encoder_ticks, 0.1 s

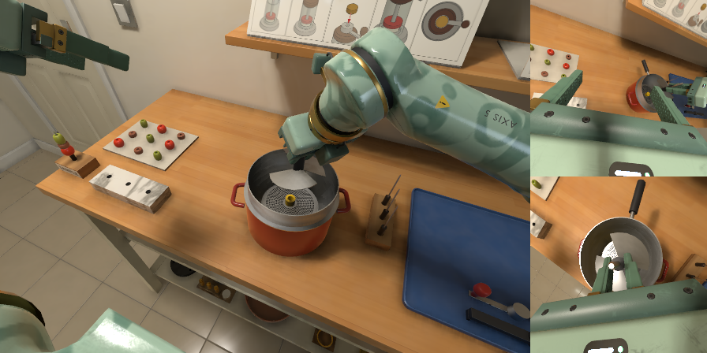R joints 89 6 -75 99 -146 100 12, 463 109 1095, 34 36 -87, 73 -68 0, 19. L joints -1 68 58 134 -124 111 -5, 371 403 1245, 77 -22 -60, -11 -97 21, 110. Torso joints 356. Base. Camera 132 33 1393, 63 27 -73, 40 -92 0
3060,2114,1193,3169,384,3190,2183,19,2039,2820,2709,3571,633,3305,1986,110,356,0,0,2048

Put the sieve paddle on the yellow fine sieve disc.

3059,2102,1195,3155,387,3184,2180,0,2040,2820,2709,3572,633,3305,1987,110,356,0,0,2048
